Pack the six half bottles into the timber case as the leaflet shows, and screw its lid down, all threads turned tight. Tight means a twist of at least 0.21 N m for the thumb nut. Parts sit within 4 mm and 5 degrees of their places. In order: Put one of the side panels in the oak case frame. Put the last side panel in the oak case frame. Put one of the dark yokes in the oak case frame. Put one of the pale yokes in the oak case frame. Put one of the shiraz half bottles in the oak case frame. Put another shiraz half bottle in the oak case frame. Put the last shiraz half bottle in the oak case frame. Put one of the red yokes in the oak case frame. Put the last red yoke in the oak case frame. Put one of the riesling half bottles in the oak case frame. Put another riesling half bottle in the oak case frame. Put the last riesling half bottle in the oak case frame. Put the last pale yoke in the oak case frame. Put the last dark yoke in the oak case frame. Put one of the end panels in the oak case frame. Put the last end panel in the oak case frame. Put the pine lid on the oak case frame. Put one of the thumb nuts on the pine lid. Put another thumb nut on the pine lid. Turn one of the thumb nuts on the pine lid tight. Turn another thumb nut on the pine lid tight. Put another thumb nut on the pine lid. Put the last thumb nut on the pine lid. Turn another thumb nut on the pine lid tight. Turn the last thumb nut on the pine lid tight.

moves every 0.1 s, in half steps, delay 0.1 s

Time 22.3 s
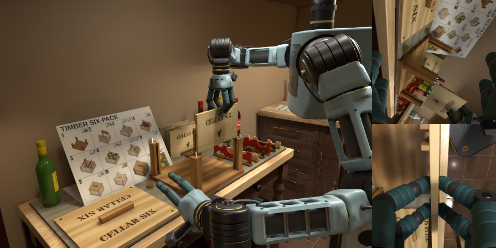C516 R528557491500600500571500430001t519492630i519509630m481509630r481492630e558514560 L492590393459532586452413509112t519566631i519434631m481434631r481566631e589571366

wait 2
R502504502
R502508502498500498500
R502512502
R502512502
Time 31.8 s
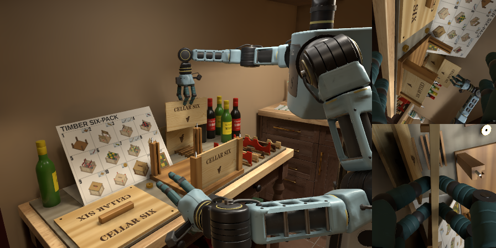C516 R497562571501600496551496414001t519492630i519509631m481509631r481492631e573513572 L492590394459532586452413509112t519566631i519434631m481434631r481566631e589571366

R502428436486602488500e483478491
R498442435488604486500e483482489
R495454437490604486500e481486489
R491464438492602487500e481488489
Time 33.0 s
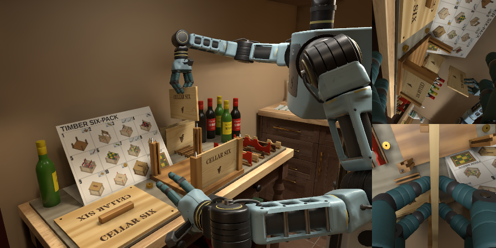C516 R492546544500599483410493456001t519492630i519509631m481509631r481492631e566508568 L492590394459532586452413509112t519566631i519434631m481434631r481566631e589571366

R486500456505586491500
R488500460505582491500e476490482
R488500462507578493500
R489500464507574493500
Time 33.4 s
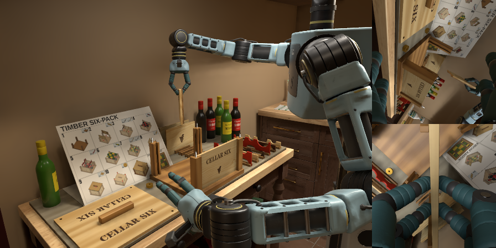C516 R490546536498599487400499506001t519492630i519509631m481509631r481492631e563507565 L492590394459532586452413509112t519566631i519434631m481434631r481566631e589571366

R491500466509570493500
R493500469509566493500
R494502471509564493500
R494504475511562494500
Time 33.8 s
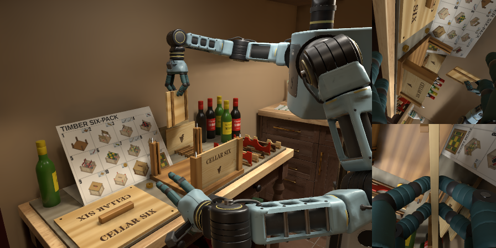C516 R488546532499600492407501537001t519492630i519509631m481509631r481492631e560506562 L492590394459532586452413509112t519566631i519434631m481434631r481566631e589571366

R496506475511560496500
R497516479509552497500
R500532486506538499500t500523487m500463472e487506490
R501548492504524499500e495510495
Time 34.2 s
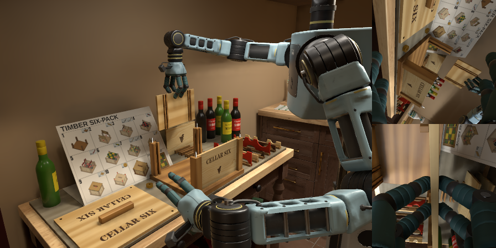C516 R487548528500600498423501564001t519492630i519509631m481509631r481492631e557506559 L492590393459532586452413509112t519566631i519434631m481434631r481566631e589571366

R502554498
R502544500
R504528501
R504512501
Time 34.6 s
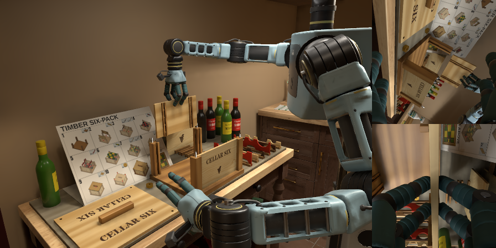C516 R487556528500600500428501570001t519492630i519509631m481509631r481492631e556508559 L492590394459532586452413509112t519566631i519434631m481434631r481566631e589571366

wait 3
R502498500
hold
R502502498502502502500
R501506496504502503500
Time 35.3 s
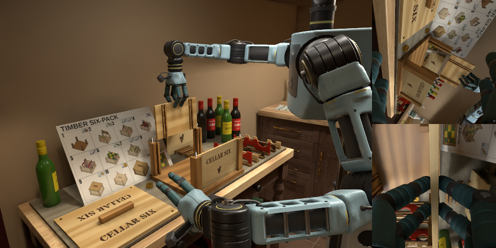C516 R487557528500600500428501570001t519492630i519509631m481509631r481492631e556508559 L492590394459532586452413509112t519566631i519434631m481434631r481566631e589571366

R503510496506502503500
R503512496
R502512498
R502512498
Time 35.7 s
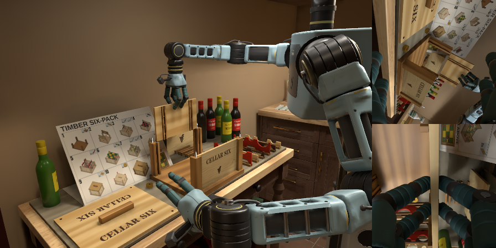C516 R487559527499600502429498570001t519492630i519509631m481509631r481492631e556509559 L492590393459532586452413509112t519566631i519434631m481434631r481566631e589571366

R502510500t500522488i500462471
R502510500
R504508501
hold
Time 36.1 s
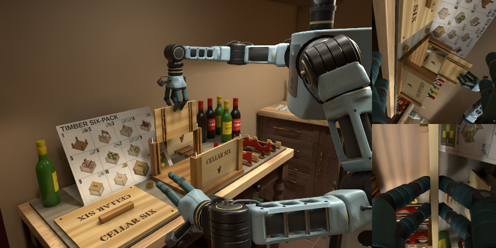C516 R486561527499600502429498570001t519492630i519509631m481509631r481492631e556510559 L492590394459532586452413509112t519566631i519434631m481434631r481566631e589571366

R504502501
hold
hold
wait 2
R502518500
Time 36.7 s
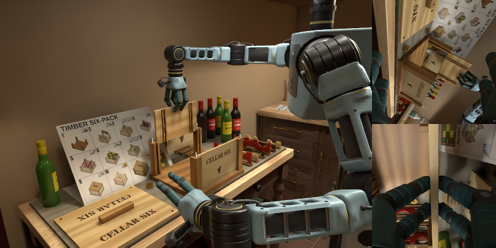C516 R487561527499600502429498570001t519492630i519509631m481509631r481492631e556510559 L492590393459532586452413509112t519566631i519434631m481434631r481566631e589571366

R502540500
R504568501
R502586500
R504598501
